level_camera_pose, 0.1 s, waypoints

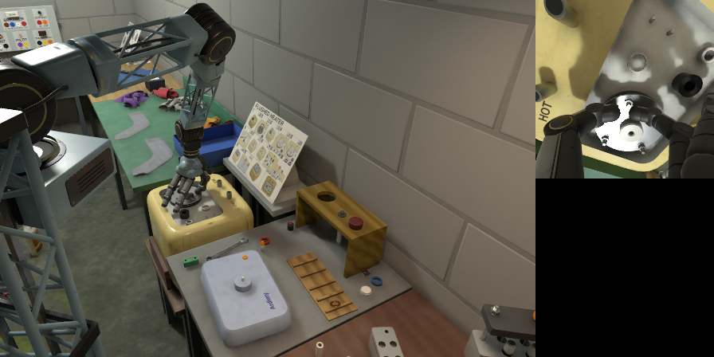R -282 855 1278, -2 100 -3, -57 -3 -82, 12, tips 0 -19 158, 30 124 157, 0 17 160, -30 124 157. Camera 878, 0 52 85, 100 0 0
R430714569498600497443497418012t500500500i500500500m500500500r500500500

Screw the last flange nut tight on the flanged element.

R430713568496600493452492413012t500499500r500500501
